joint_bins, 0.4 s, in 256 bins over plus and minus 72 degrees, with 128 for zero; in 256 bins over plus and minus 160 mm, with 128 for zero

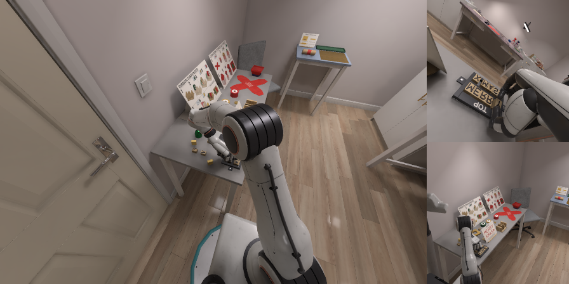R joints -45 38 92 -60 109 113, 468 248 32, -8 -14 -99, -8 -99 15, 10, tips 25 46 155, 25 91 157, 9 64 89, -14 61 80, -31 59 72. Torso joints 460. Base. Camera 14 183 721, 60 21 -77, 33 -95 0

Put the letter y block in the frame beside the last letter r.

133 120 137 141 109 132 0 128 128 128 128 128 128 128 128 128 128 128 128 128 128 128 128 128 128 128
